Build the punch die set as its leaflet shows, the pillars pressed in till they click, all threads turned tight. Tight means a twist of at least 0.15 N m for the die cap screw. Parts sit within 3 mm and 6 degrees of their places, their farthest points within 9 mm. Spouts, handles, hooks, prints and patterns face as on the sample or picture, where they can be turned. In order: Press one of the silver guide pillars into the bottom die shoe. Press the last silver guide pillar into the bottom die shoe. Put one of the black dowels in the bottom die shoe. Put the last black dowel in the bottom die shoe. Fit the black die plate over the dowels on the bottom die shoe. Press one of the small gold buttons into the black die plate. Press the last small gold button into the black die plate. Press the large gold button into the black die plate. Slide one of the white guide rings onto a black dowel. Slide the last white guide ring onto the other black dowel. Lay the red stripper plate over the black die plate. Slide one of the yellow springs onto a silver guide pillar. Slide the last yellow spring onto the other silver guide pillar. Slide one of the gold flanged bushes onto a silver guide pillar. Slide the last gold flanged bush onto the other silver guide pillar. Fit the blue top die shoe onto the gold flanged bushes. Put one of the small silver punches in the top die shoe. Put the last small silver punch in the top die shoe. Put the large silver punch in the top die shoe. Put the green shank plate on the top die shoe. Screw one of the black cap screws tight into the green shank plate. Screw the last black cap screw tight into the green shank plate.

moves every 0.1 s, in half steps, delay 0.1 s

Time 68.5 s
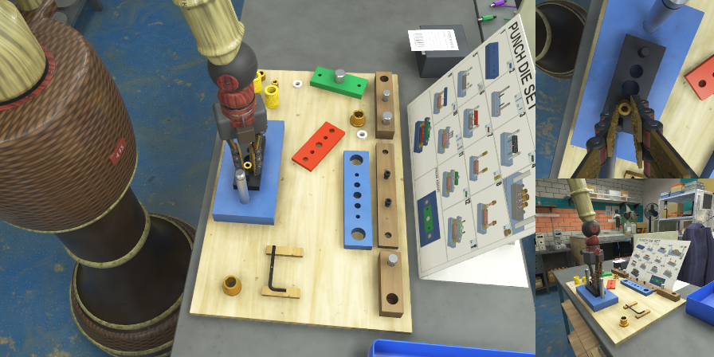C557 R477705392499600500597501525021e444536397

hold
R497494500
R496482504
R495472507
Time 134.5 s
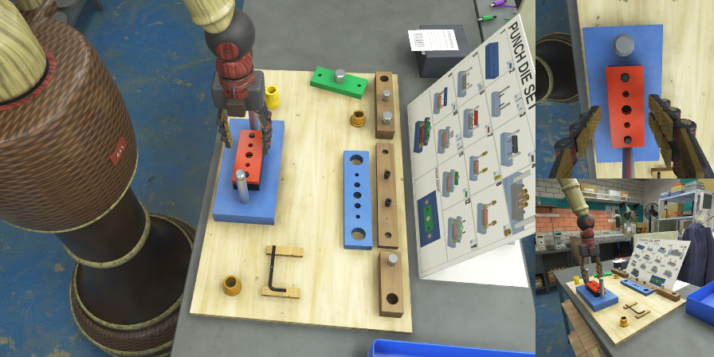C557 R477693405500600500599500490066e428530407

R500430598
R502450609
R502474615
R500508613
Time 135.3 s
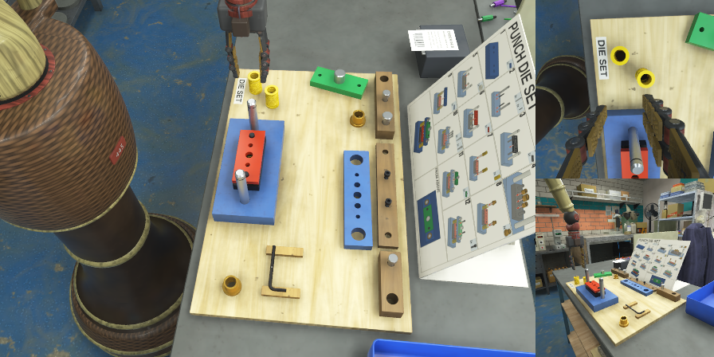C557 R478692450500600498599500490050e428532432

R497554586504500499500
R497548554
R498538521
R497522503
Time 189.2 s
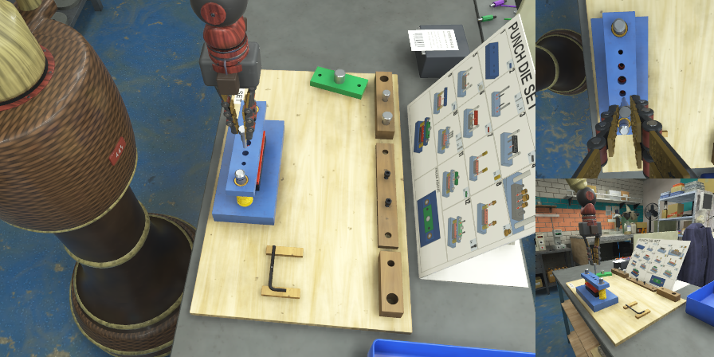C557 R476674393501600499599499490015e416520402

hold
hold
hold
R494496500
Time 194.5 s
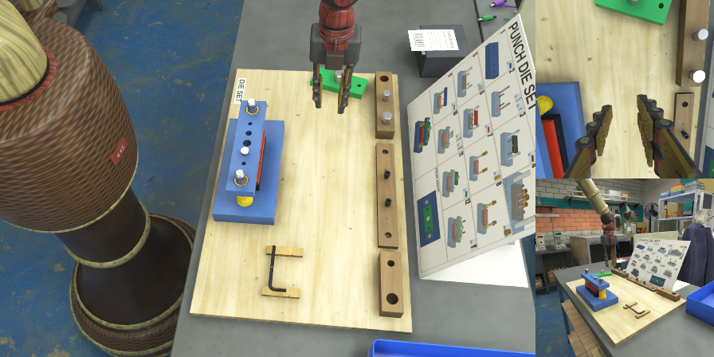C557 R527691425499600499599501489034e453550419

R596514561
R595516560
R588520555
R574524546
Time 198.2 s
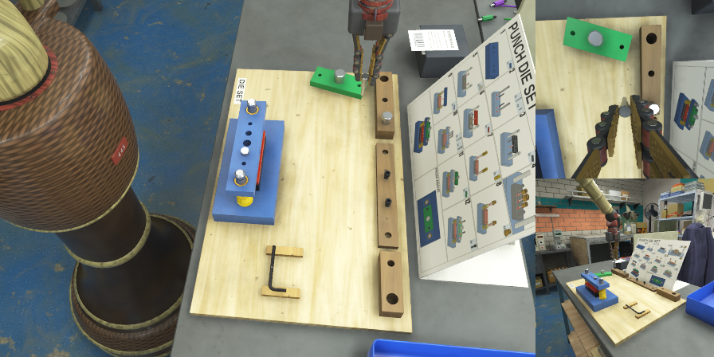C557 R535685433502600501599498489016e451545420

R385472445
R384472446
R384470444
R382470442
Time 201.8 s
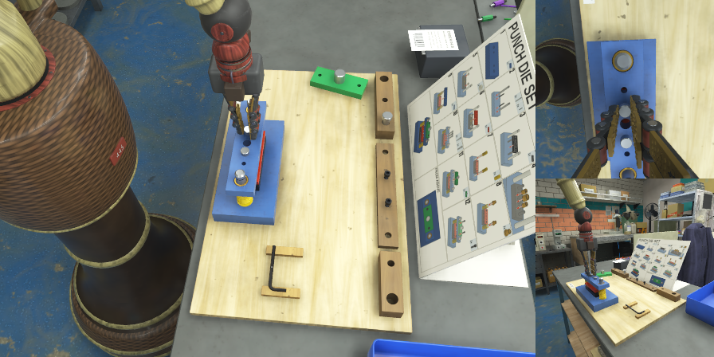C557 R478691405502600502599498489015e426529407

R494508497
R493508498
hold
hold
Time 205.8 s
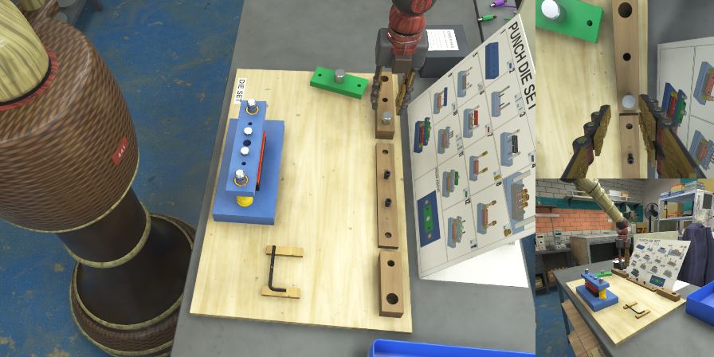C557 R555701426499600499599501489039e468571418

R499500499
hold
hold
R499514499
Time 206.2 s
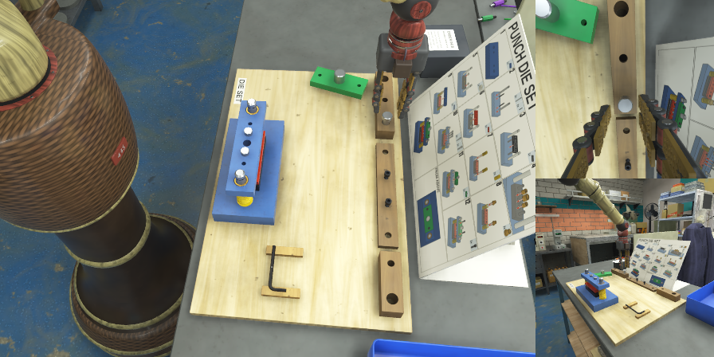C557 R555702426500600500599500489039e468572418

R499528499500500500472
R496526498
R499510499
R497500500
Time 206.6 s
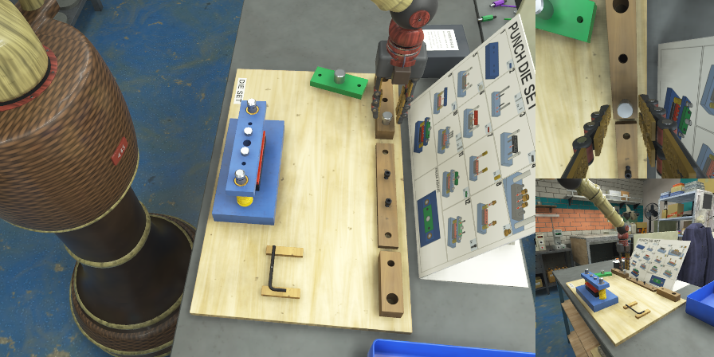C557 R556707426500600500599500489039e469576418

hold
hold
R496496498
hold
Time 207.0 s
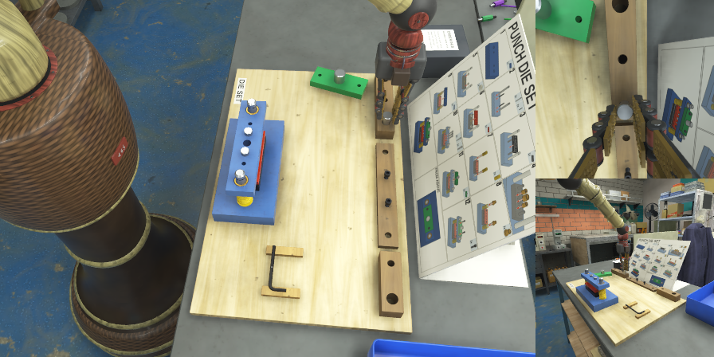C557 R555708426500600500599500489021e469576418

hold
R496478498
R496456498
R497434497
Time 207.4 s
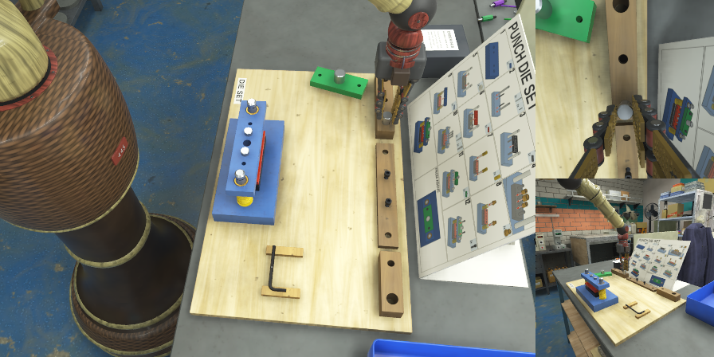C557 R555706426500600500599500489021e468573418

R490426495
R465426488
R433432477
R404446466
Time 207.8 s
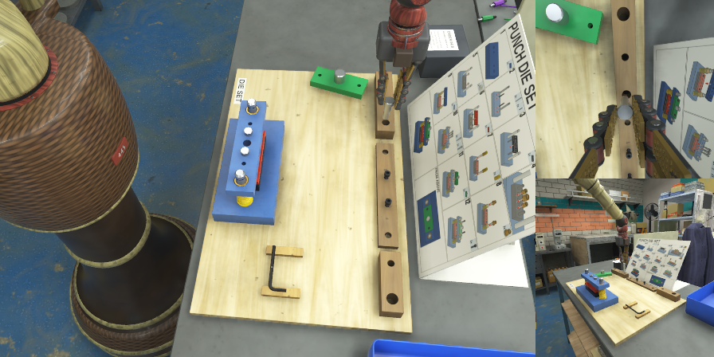C557 R551692425500600500599500490021e461558417

R387456459
R380466458
R384468459
R384468459
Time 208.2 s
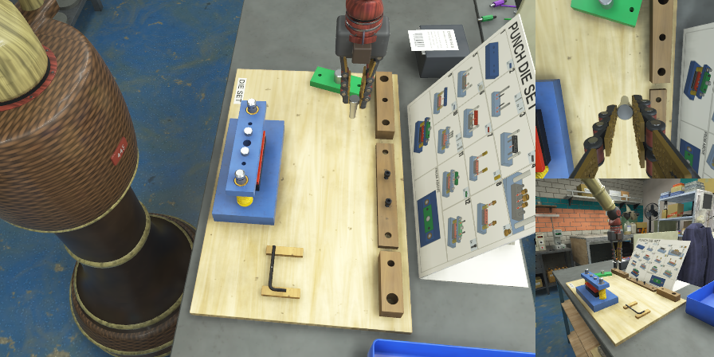C557 R528683417501600500599499490021e446540412

R384468459
R383466458
R380466458
R382466459
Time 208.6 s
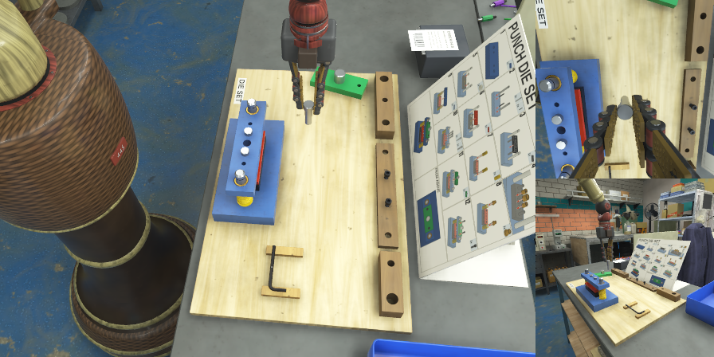C557 R503676408501600500599499489021e429527408

R387468459
R400484464
R422500471
R453518484
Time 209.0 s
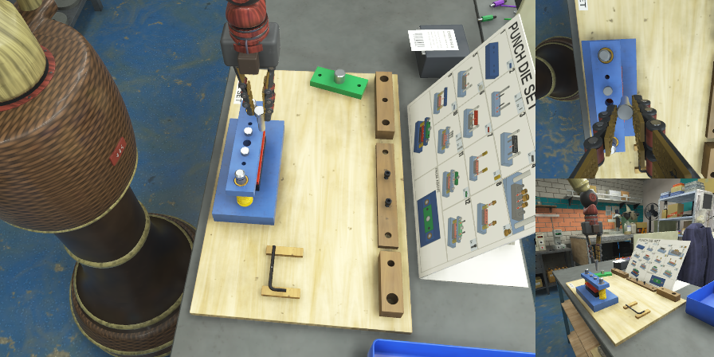C557 R481672401501600500599499490021e415519406

R482524492
R494516497
hold
hold
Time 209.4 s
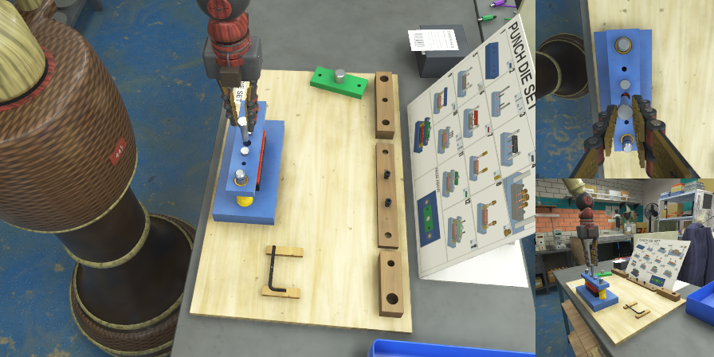C557 R477676399500600500599500489021e417520405

hold
R496496498
hold
R501502499
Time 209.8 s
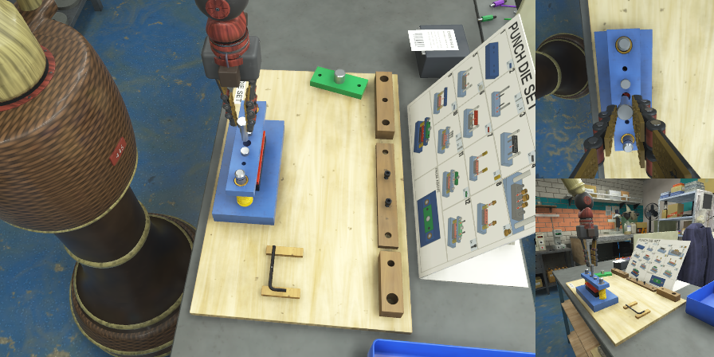C557 R477676399500600500599500489021e417520405

R501508499
R499514499
R497516500
R496516498
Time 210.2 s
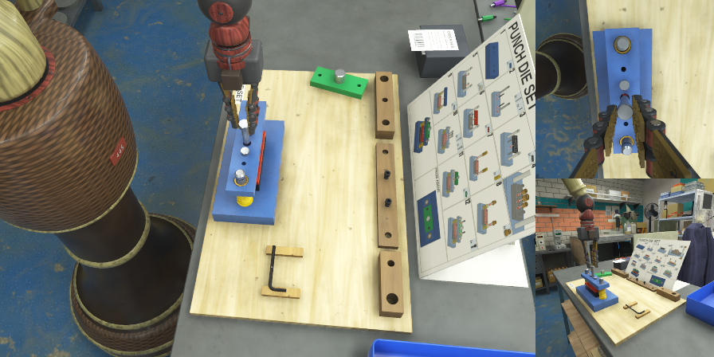C557 R477679399500600500599500489021e419522405

R496520498
R496526498501500499500
R496530498502500496500
R496530498502500496500
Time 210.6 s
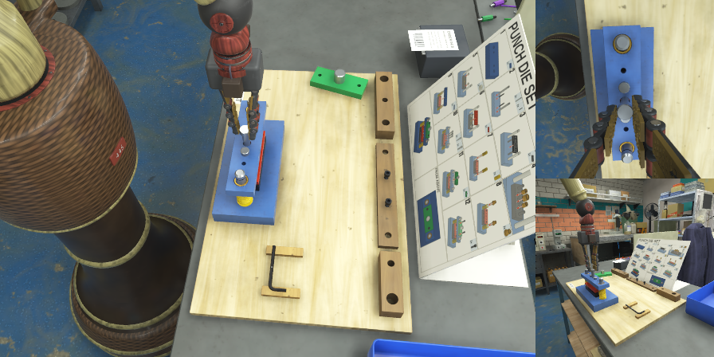C557 R477684399501600500599499489021e422525404

R496526498
R496520498
R496514498
R496512498
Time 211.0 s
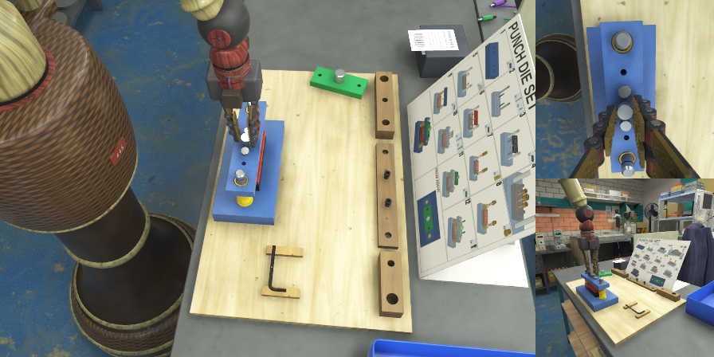C557 R477690399502600501599498489021e425528404

R494516500
R493514498
hold
hold
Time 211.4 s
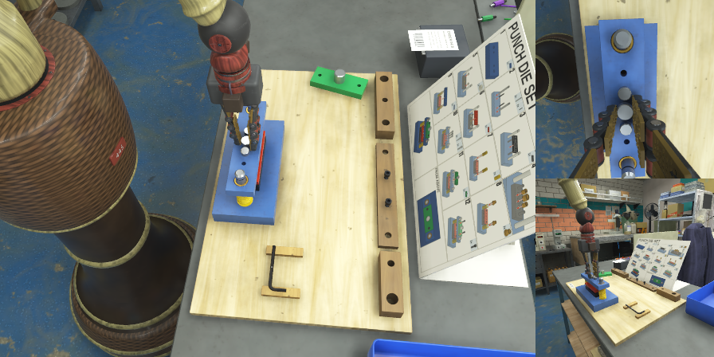C557 R477691399502600501599498489021e426529404

R496504498
R496502498500500500512
R497500497
hold
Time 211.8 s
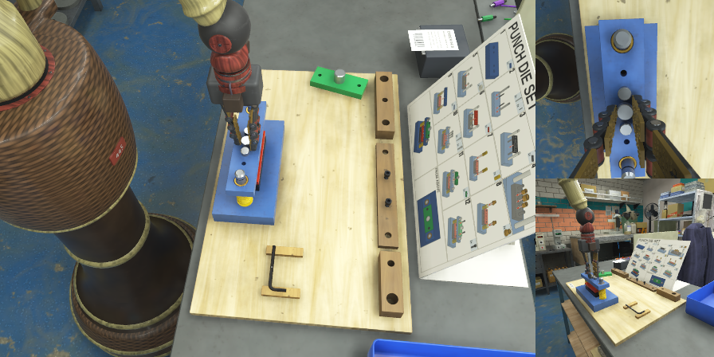C557 R477691399502600501599498489021e426529404

hold
hold
R497496500
hold
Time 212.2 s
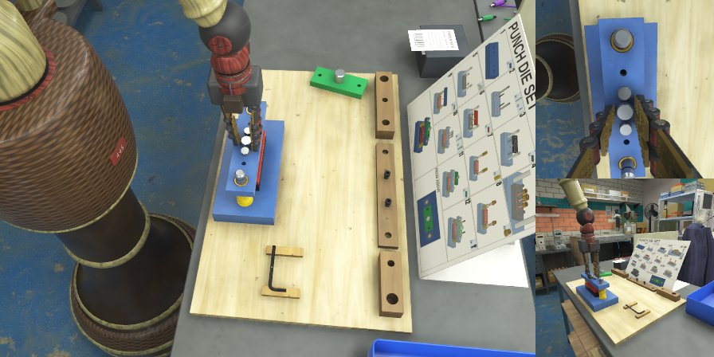C557 R477692399502600501599498489033e426529404

hold
hold
hold
R499478499500500503500
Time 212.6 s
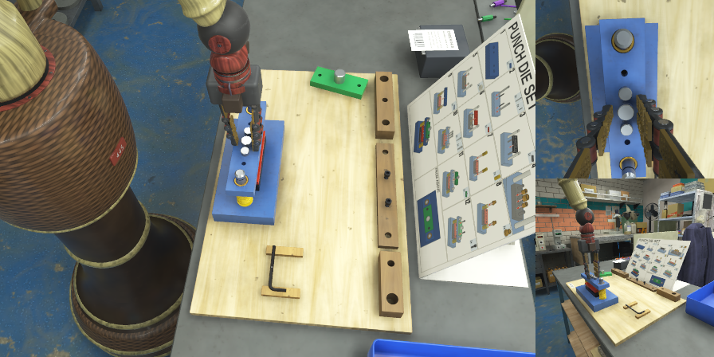C557 R477692399502600500599498489033e426529404

R504460504498496504500
R523450528499484501500
R543452556500470500540
R564468577500458500540
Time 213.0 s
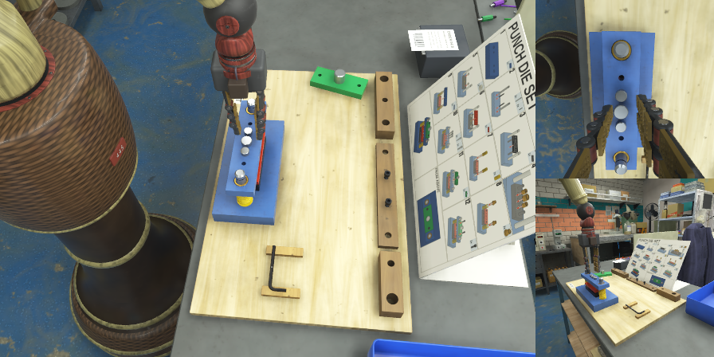C557 R482683405501600500600499501033e424525408

R575488588501450501540
R578506594501446501540
R579514593501446499540
R574526590501446499538
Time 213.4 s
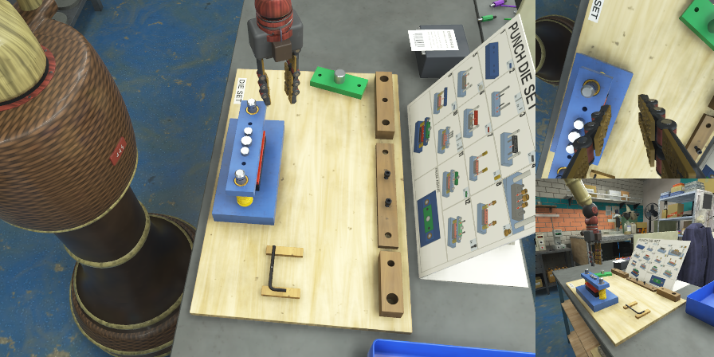C557 R499684425500600499592501538045e434531417

R572532588501448499500
R571536590501448499500
R574536590501448499500
R574536590501450499500
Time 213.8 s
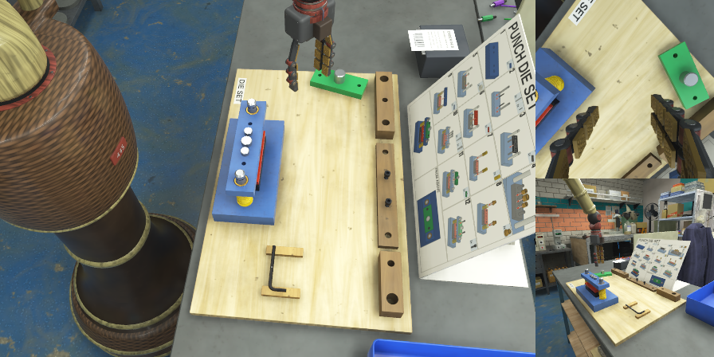C557 R515691444499600499571501570076e446544428

R574538587503450497500
R567540580503452497500
R556542568503458497500
R536540543503474497500
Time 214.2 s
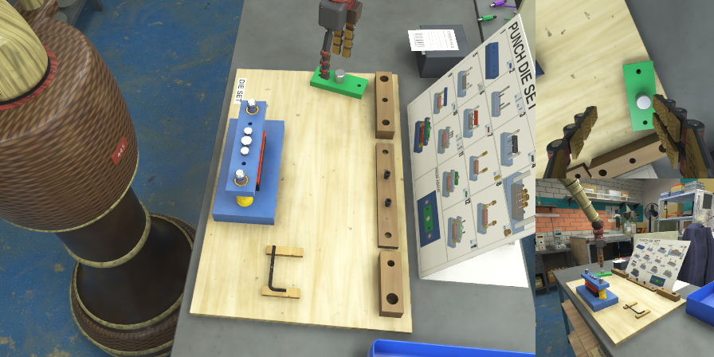C557 R530700462499600499543501590076e456559438

R515534519
R501518501
R497504497
hold
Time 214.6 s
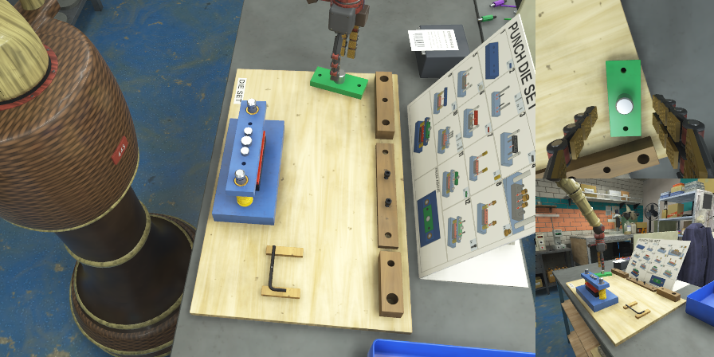C557 R532706464500600500539500592076e458563439

hold
R500520500
R500544500
R496560498
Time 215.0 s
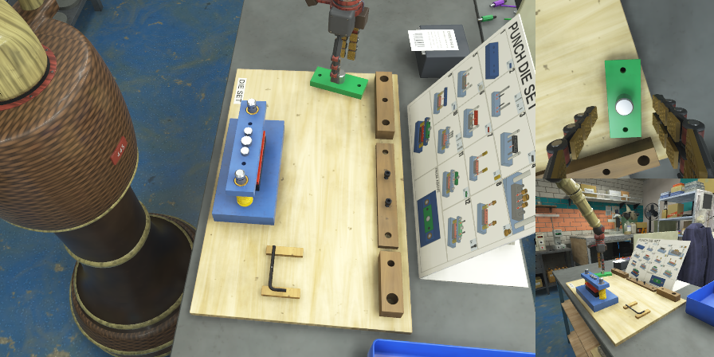C557 R532711464500600500540500592076e460567440

R499554499499500499468
R497536497
R496514498
R496498498501500499500
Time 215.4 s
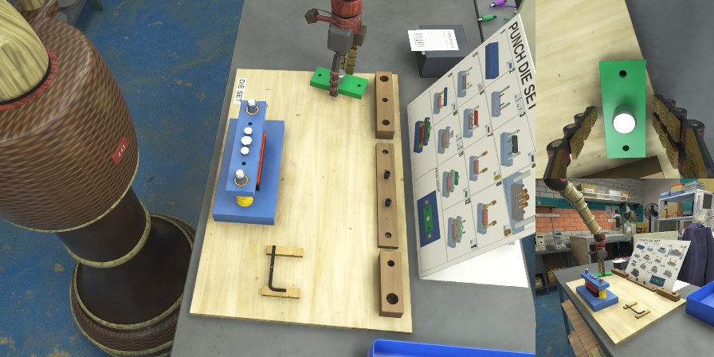C557 R532720464500600499540501592075e461574441

hold
R499496499
hold
hold
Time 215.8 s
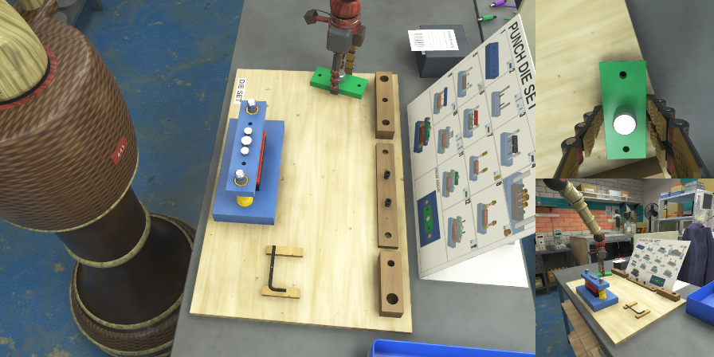C557 R532719464500600500540500592056e461574441

hold
hold
R499496499
R499482499
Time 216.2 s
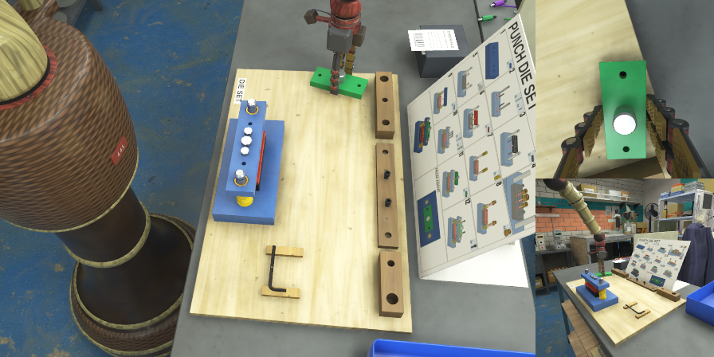C557 R532719464500600500540500592055e462574441

R499464499
R497434497
R491408490501504499500
R465400462500518500500
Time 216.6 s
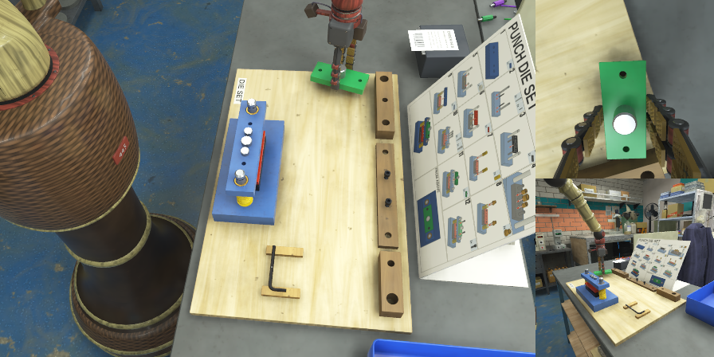C557 R531710464500600500541500591055e458565439

R442410434500536500500
R428430414500546500500
R424442407501550501500
R422448406500552503500
